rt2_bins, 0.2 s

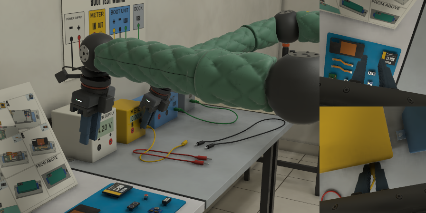R 975 -246 810, 38 -12 -92, -29 -96 0, 11. L 991 271 937, 16 -6 -98, -29 -96 1, 24. Base. Camera 587 1404 1349, 19 -94 -27, -98 -20 1

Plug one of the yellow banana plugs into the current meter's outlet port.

0 124 129 127 128 128 128 255 129 128 127 128 128 128 198 128 128 128
